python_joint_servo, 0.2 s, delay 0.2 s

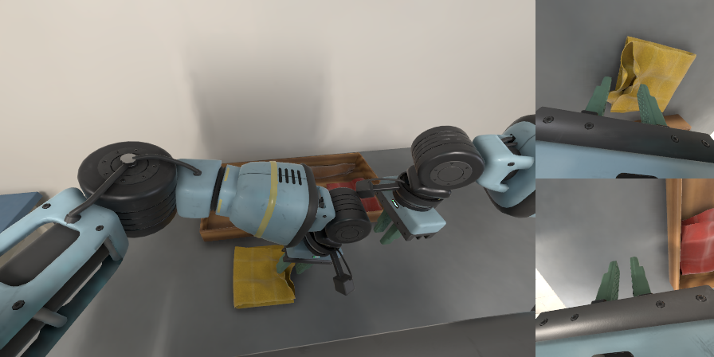R joints 125 67 -106 132 92 -84 -26, 361 -285 121, 0 1 -100, 100 0 0, 18. L joints 110 -15 -107 84 94 -94 -82, 346 -84 36, 0 36 -93, 1 93 36, 40. Torso joints 453. Base. Head -7 45. Camera 167 -10 511, 71 -9 -70, -12 -99 0
right.servo_j([2.181, 1.174, -1.850, 2.307, 1.608, -1.464, -0.456])
right.gripper.move(0.018)
left.servo_j([1.923, -0.265, -1.861, 1.458, 1.646, -1.648, -1.434])
left.gripper.move(0.040)
torso.move(0.453)
base.move(0.000, 0.000, 0.000)
head.move(-0.120, 0.779)

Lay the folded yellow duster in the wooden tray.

left.servo_j([1.921, -0.225, -1.810, 1.506, 1.611, -1.553, -1.417])
head.move(-0.118, 0.779)
